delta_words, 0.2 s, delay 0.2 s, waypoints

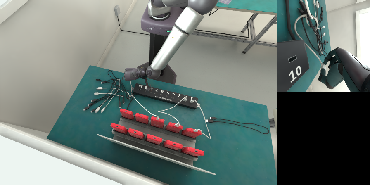R -103 715 488, -20 79 59, -97 -9 -20, 4, tips 17 32 106, 19 59 108, 7 44 67, -10 41 59, -22 40 54. Base. Camera 754, -5 89 45, 100 6 0

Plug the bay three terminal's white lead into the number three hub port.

R right 15 up 39 near 29 tipnear 19 cw 4 tipright 1 close 4t500507497i501492497m500502496r500501498l501501498 B500499500
